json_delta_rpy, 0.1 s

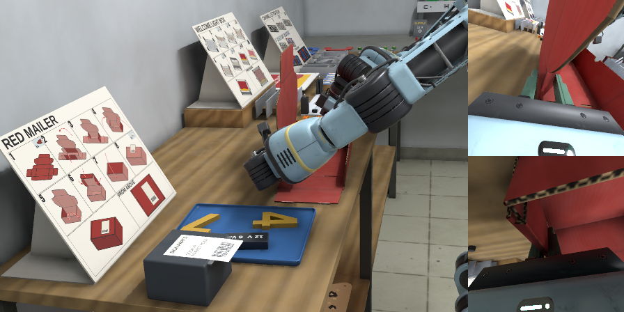R 488 -101 41, 52 4 -85, -7 100 1, 9. L 519 116 52, 0 -99 -16, -100 0 2, 31. Base. Camera 165 1534 541, 31 -90 -31, -95 -31 -6

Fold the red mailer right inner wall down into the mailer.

{"right": {"grip": 0.00}, "left": {"position": {"x": -1.1, "y": 13.7, "z": 0.0}, "rotation": {"roll": -0.4, "pitch": 0.5, "yaw": 1.3}, "grip": 0.42}}
